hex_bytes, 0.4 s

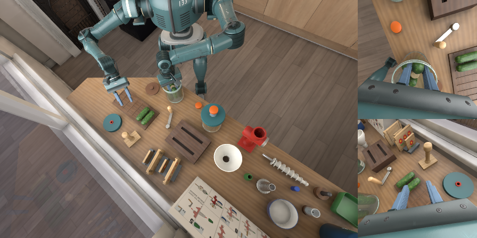R -388 742 389, 24 71 -66, -94 -1 -35, 44. L -134 756 455, 4 100 -8, -93 0 -36, 29. Base. Camera 885, -13 93 34, 99 14 0

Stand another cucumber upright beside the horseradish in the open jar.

8008008008008008009877FD8008548077ED801C4C800800800
